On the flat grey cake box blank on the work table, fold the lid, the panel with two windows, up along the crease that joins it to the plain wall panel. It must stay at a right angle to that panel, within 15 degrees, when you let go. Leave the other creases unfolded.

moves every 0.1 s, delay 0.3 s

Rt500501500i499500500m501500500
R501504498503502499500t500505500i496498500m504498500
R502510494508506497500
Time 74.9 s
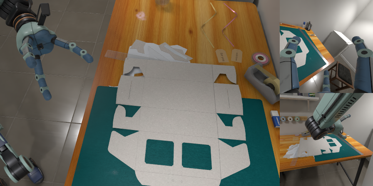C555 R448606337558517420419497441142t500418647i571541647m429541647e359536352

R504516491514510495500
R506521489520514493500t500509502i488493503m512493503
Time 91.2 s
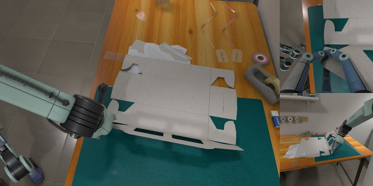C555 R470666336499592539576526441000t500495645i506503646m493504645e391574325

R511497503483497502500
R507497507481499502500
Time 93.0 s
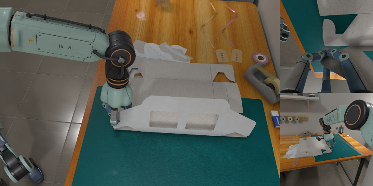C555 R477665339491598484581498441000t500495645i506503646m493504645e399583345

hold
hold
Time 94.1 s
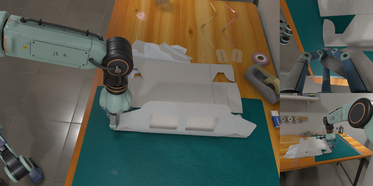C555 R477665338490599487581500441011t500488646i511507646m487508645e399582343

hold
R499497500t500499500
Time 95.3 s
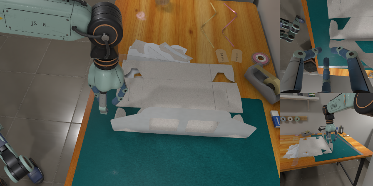C555 R472637342491599487581500441029t500477647i519511646m480512647e391568345

R499495501
hold
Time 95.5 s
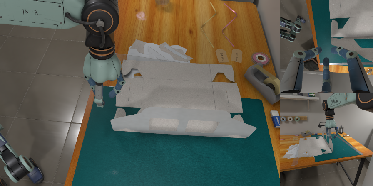C555 R471633343491599487581500441029t500477647i519511646m480512647e390566345

hold
hold
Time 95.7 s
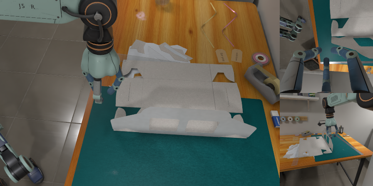C555 R471632343491599487581500441029t500477647i519511646m480512647e390565345

hold
hold
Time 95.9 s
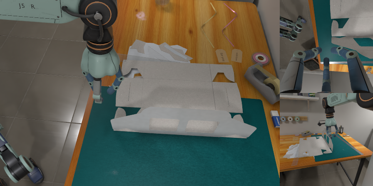C555 R471632343491599487581500441029t500477647i519511646m480512647e390565345

hold
hold
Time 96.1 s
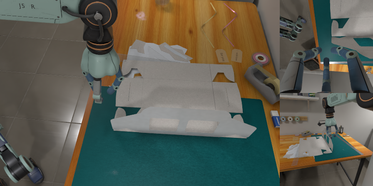C555 R471632343490599487581500441029t500477647i519511646m480512647e390565345

hold
hold
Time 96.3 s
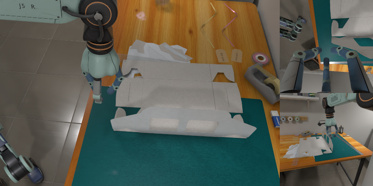C555 R471632343490599487581500441029t500477647i519511646m480512647e390565345

hold
hold
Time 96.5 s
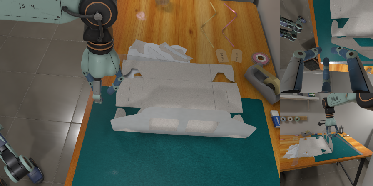C555 R471632343490599487581500441029t500477647i519511646m480512647e390565345

done
